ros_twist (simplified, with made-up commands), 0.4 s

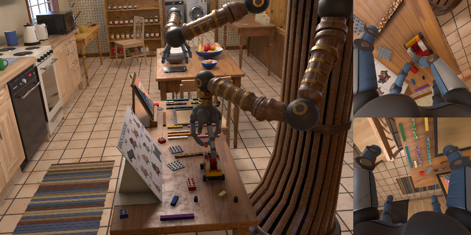R 259 -852 1074, 0 0 -100, 98 18 0, 195, tips 0 -110 179, 109 0 179, 0 109 179, -109 0 179. L 519 26 909, -1 0 -100, -97 23 1, 10, tips 0 14 178, 115 0 177, 0 -15 178, -119 0 176. Base. Camera 1150 1199 1598, -36 -85 -39, -91 41 -4

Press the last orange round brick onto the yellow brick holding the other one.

right_twist: {linear: {x: 0.000, y: 0.000, z: 0.000}, angular: {x: 0.00, y: 0.00, z: 0.00}}
right_gripper: {position: 0.195}
right_thumb: {thumb_x: 0.000, thumb_y: 0.000, thumb_z: 0.000}
right_index: {index_x: 0.000, index_y: 0.000, index_z: 0.000}
right_middle: {middle_x: 0.000, middle_y: 0.000, middle_z: 0.000}
right_ring: {ring_x: 0.000, ring_y: 0.000, ring_z: 0.000}
left_twist: {linear: {x: -0.019, y: -0.059, z: -0.057}, angular: {x: 0.00, y: 0.00, z: 0.09}}
left_gripper: {position: 0.000}
left_thumb: {thumb_x: 0.000, thumb_y: 0.000, thumb_z: 0.000}
left_index: {index_x: 0.000, index_y: 0.000, index_z: 0.000}
left_middle: {middle_x: 0.000, middle_y: 0.000, middle_z: 0.000}
left_ring: {ring_x: 0.000, ring_y: 0.000, ring_z: 0.000}
cmd_vel: {linear: {x: 0.000, y: 0.000}, angular: {z: 0.000}}
